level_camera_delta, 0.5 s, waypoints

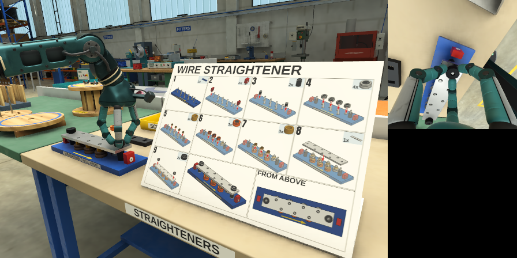R -211 221 680, -7 100 -6, -72 -10 -69, 27, tips 0 -21 153, 19 11 153, -20 11 153. Base. Camera 295, -1 28 96, 100 5 0

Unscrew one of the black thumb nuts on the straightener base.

R500501500500457500481t500525486i471483481m529484481 B500500500
